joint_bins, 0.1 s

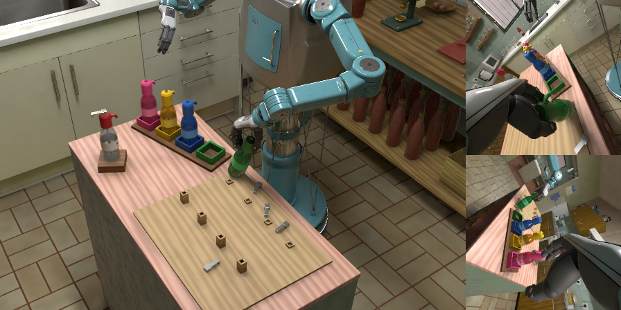R joints 29 42 -16 133 59 -76 -26, 437 -172 1110, 47 2 -88, 34 92 20, 67, tips 15 6 124, 21 88 126, 4 87 126. L joints 57 73 -57 92 108 -65 -58, 447 381 1027, 2 4 -100, -40 92 3, 31, tips 15 -23 124, 25 -72 126, 6 -67 125. Torso joints 397. Base. Camera 1218 1477 2098, -42 -65 -63, -84 55 0

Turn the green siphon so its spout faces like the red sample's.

128 128 128 128 128 128 128 178 128 128 128 128 128 128 128 128 128 132 124 126 131 118 124 138 44 128 128 128 128 128 128 128 128 128 128 128 128 128
